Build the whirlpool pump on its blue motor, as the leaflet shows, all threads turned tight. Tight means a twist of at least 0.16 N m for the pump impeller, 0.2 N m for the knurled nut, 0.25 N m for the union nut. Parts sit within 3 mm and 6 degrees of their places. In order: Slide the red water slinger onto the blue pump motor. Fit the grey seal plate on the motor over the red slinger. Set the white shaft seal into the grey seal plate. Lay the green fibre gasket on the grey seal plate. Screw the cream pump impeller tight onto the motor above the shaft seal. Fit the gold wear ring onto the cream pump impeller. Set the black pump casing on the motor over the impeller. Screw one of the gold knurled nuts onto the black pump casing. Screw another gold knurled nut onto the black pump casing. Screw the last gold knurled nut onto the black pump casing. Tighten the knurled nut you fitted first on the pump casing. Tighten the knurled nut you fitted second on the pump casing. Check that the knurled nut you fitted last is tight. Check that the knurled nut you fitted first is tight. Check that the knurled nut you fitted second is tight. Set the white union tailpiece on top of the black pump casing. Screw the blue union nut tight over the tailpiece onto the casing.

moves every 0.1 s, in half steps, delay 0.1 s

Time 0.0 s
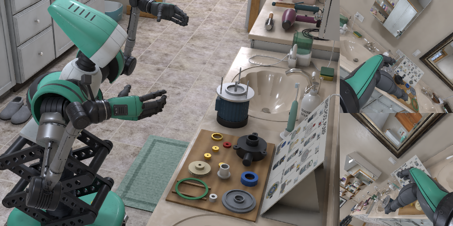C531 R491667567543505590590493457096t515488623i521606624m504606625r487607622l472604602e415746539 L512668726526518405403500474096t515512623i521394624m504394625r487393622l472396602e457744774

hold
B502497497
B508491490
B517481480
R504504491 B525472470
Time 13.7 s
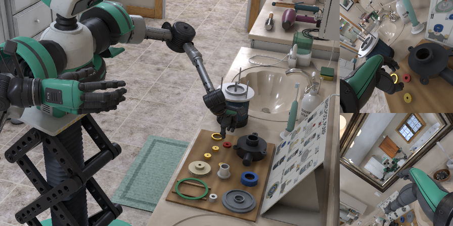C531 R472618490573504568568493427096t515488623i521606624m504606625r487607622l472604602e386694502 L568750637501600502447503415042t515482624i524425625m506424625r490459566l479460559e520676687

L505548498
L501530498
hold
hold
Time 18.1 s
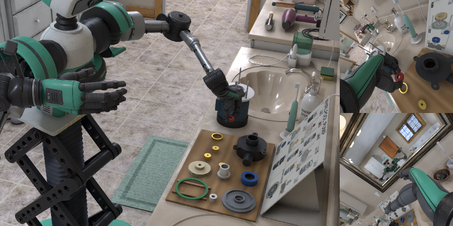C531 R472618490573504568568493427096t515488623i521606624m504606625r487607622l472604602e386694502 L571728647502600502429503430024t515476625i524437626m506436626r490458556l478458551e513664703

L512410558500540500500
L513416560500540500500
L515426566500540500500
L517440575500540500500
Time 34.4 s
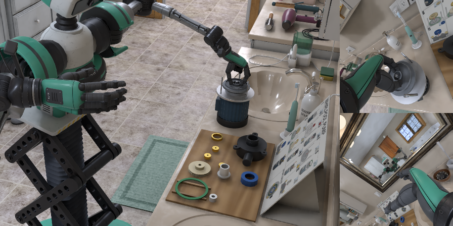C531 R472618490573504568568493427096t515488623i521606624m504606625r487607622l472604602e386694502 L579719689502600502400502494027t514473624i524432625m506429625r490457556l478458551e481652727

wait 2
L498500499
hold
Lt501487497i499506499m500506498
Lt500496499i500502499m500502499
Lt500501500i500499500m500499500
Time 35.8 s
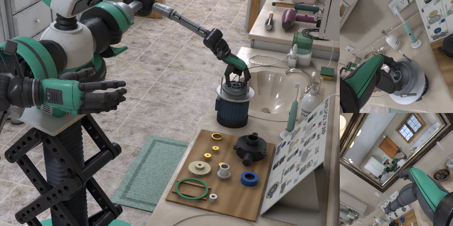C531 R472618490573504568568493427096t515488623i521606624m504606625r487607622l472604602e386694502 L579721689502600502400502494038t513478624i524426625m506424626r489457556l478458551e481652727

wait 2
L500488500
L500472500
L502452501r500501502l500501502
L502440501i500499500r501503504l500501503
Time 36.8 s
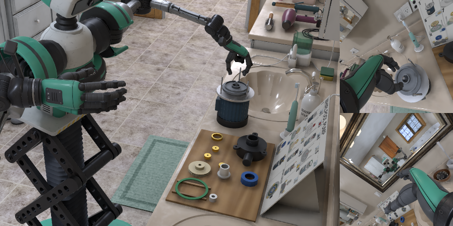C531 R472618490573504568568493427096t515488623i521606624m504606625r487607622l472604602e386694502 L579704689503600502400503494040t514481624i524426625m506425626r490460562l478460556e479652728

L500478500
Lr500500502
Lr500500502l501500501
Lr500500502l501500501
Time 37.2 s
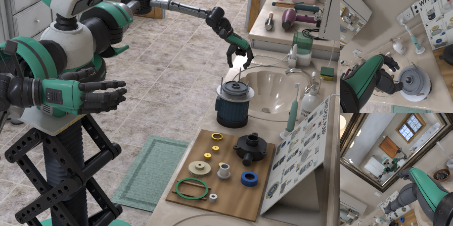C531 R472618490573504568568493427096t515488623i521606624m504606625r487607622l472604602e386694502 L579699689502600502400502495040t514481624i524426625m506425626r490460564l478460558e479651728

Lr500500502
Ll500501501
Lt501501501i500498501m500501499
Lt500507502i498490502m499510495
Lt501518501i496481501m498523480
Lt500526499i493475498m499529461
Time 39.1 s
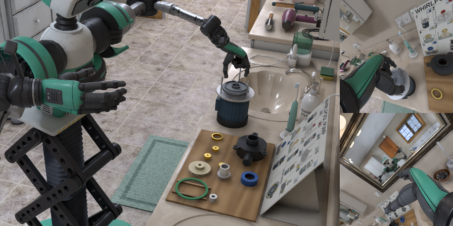C531 R472618490573504568568493427096t515488623i521606624m504606625r487607622l472604602e386694502 L574701667504600495402503478037t515488625i515415625m506456574r490460566l478461559e486652725

L473532397490478493500t500498500i500504500
L473536397490478493500t501488498i501514498m501500498r500500498l501499498
L473540397488476493500t501499500i500503500m501500500r500500501l501500500
L475540397488476493500t501491498i501511498m500500499r500500499l500500499e575524435
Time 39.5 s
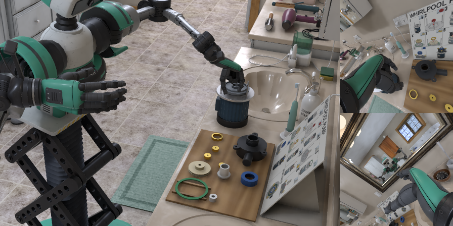C531 R472618490573504568568493427096t515488623i521606624m504606625r487607622l472604602e386694502 L569707646510599488407505463022t515478624i515426625m506457574r490460566l479461559e499656717

L474540399490478493500t500505501i499496501m500500501r500500501l500500501e572526425
L475536397491478492500l500500501
L473540398488476493500
L473542398489476491500
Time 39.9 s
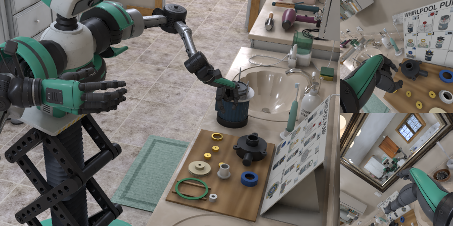C531 R472618490573504568568493427096t515488623i521606624m504606625r487607622l472604602e386694502 L563716622519597482416506446020t515478625i515428625m507457574r490460566l479461559e517664697

L474540399489478491500e547540394
L473540397491478492500e537542385
L475540397490478493500e527542385
L473540397488478493500e514544384
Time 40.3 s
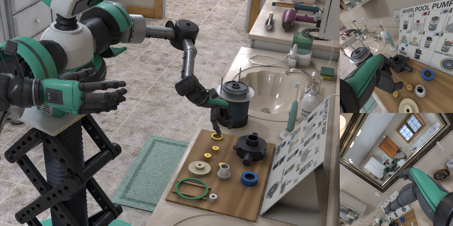C531 R472618490573504568568493427096t515488623i521606624m504606625r487607622l472604602e386694502 L559724603526594479425506434022t515479625i515427626m507457574r490460566l479461560e524670681

L474540399489478491500e501542383
L473538398489476491500e491542382
L473538398488476493500e480540382
L473540397488478493500e471538382
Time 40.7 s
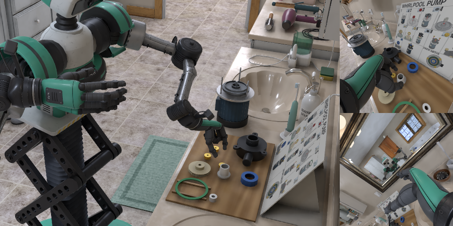C531 R472618490573504568568493427096t515488623i521606624m504606625r487607622l472604602e386693502 L554732582535591477437505422022t515479625i515427626m507457574r490460566l479461560e525679656

L475542402491480492500e461532389
L478550412491482492500e453530398
L484552436492486494500e455526423
L492550468e469520460
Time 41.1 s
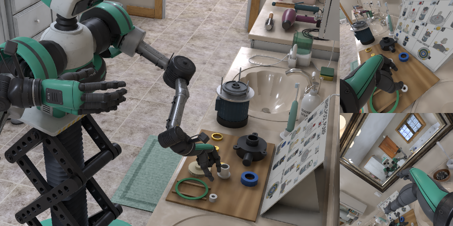C531 R472618489573504568568493427096t515488623i521606624m504606625r487607622l472604602e386694502 L549743560544587477452502412022t515479625i515427626m507457574r490460566l479461560e515687629

L497538492
hold
hold
hold
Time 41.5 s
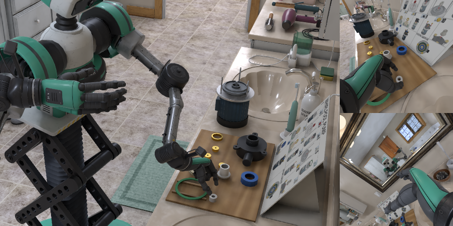C531 R472618490573504568568493427096t515488623i521606624m504606625r487607622l472604602e386694502 L548749558545586477453501412022t515479625i515427626m507457574r490460566l479461560e513689627

hold
L503514499499498502500
L505528498499496502500
L504536500499496502500
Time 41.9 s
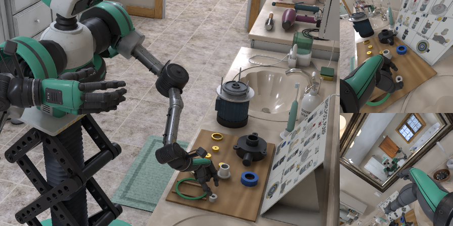C531 R472618490573504568568493427096t515488623i521606624m504606625r487607622l472604602e386694502 L548751558544587477454500411022t515479625i515427626m507457574r490460566l479461560e512690627

L503532499
L500526500
L500518500
hold
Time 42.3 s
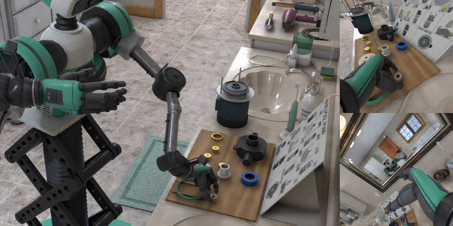C531 R472618490573504568568493427096t515488623i521606624m504606625r487607622l472604602e386694502 L549758558544587477455500411022t515479625i515427626m507457574r490460566l479461560e509692625

hold
hold
Lt500493500i500506500
hold
Lt500493500i500506500
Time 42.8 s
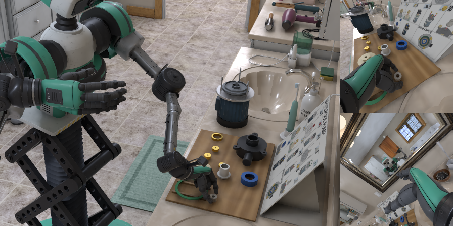C531 R472618490573504568568493427096t515488623i521606624m504606625r487607622l472604602e386694502 L549758558544587477455500411018t515476625i515430626m507457574r490460566l479461560e509693625

Lt500494500i500506500
Lt500495500i501506500
Lt500499499i500502499
Lt500493498i501508498m500500499r500500499l500500499
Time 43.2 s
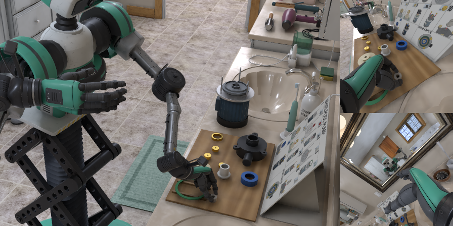C531 R472618490573504568568493427096t515488623i521606624m504606625r487607622l472604602e386694502 L549758558544587477455500411011t515471625i515434626m507457574r490460566l479461560e509693625

Lt501486495i502514495m500500497r500500497l500500497
Lt502482494i503517494l501500497
Lm500500497r500500497
L497496501t501482494i502516495m500500497r500500497l501499498
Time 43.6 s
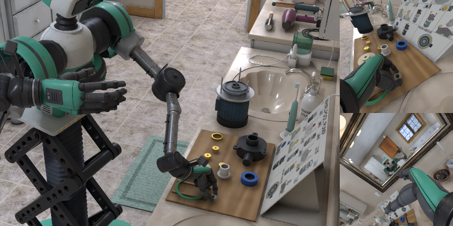C531 R472618490573504568568493427096t515488623i521606624m504606625r487607622l472604602e386694502 L549758558544587477455500411008t516470624i516437625m507456571r490460563l479461557e509693625

L499486502m500500497l501500498
L500470500t501488497i501510497m500500497r500500497l500500498
L502454501t501493498i501507498m500500497r500500497l500500498
L500448500m500500497l500500498e517476505
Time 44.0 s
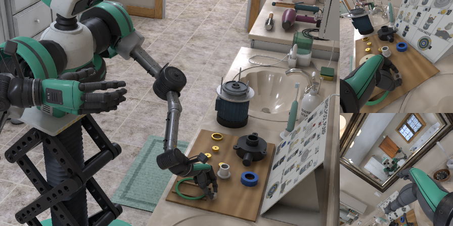C531 R472618490573504568568493427096t515488623i521606624m504606625r487607622l472604602e386694502 L549754558544587477455500411000t516464623i516442623m507456567r490460560l479461554e510692626

L500452500t500499500i500502500m500500497r500499498l500499498
L500466500t499506503i499494503m499500508r500500507l500501506
Lt499503502i499497502l500501507
Lt499500502i499499502
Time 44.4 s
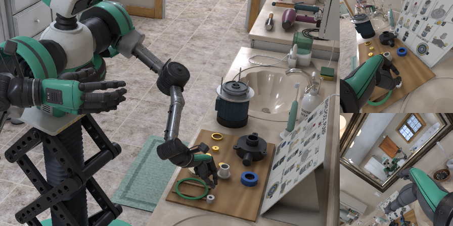C531 R472618490573504568568493427096t515488623i521606624m504606625r487607622l472604602e386694502 L549745558544587477455499411002t515466624i516440625m506457572r490460564l479461558e513688628

Lt500496500i500504500
Lt500495500i501505500m500500501
Lt500495500i501505500
Lt500496500i501505500
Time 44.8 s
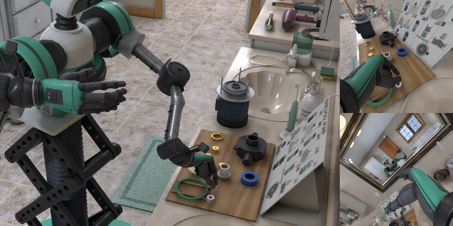C531 R472618490573504568568493427096t515488623i521606624m504606625r487607622l472604602e386694502 L549746558544587477455500411000t515461624i516444625m506457574r490460566l479461560e513688627

L500492500t500506500i499495500
L500478500
L498470499500506500500t500506500
L492474499500514500500
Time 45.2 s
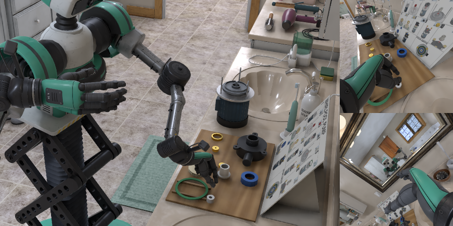C531 R472618490573504568568493427096t515488623i521606624m504606625r487607622l472604602e386694502 L549743558544587477455500411001t515465624i516442625m506456574r490460566l479461560e514687628

L490494498500520500500
L490524498502522501500
L492544499502518501500
L495544498499510502500
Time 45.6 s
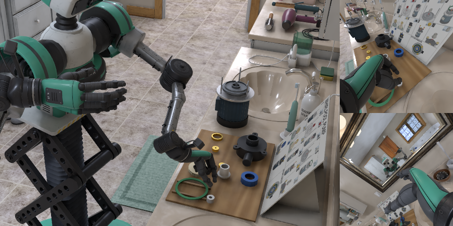C531 R472618490573504568568493427096t515488623i521606624m504606625r487607622l472604602e386694502 L547744557541587472443500418003t515466625i516441626m506456575r490460566l479461560e516687631

L498530499
L498514499500502500500
hold
L500500500
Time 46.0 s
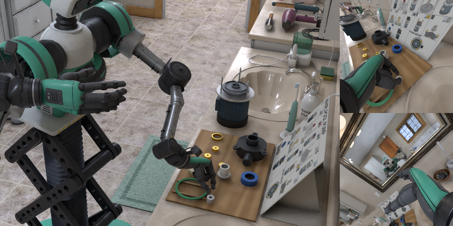C531 R472618490573504568568493427096t515488623i521606624m504606625r487607622l472604602e386694502 L546749557539587470440500420003t515466625i516441626m506456575r490460566l479461560e514689632

hold
L502506501t500504500i499495500
L502518501t500510500i499490500e497500497
L502530501t500512500i499487500e494504493
L500532500
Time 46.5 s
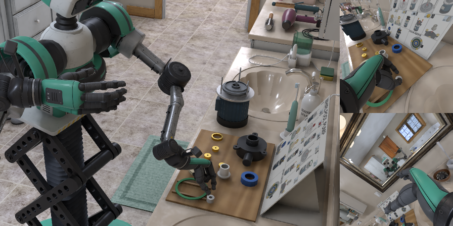C531 R472618490573504568568493427096t515488623i521606624m504606625r487607622l472604602e386693502 L547751557539587470440500420009t515470625i515437625m506456575r490460566l479461560e514690631

L499530502i500495500
L500522500
L500514500
hold
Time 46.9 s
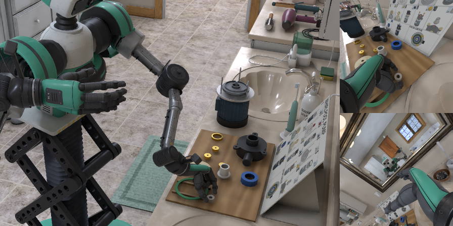C531 R472618490573504568568493427096t515488623i521606624m504606625r487607622l472604602e386694502 L547757557539587471440500420022t515479625i515427626m506456574r490460566l479461560e512692630

hold
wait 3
L501500503
hold
hold
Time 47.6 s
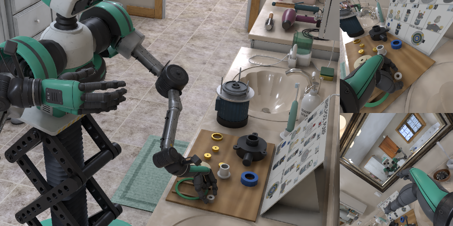C531 R472618490573504568568493427096t515488623i521606624m504606625r487607622l472604602e386694502 L547758557539587470440500420022t515479625i515427626m506456574r490460566l479461560e512692630

hold
Lt500493500i500506500
hold
Li500506500
Lt500495500i500506500
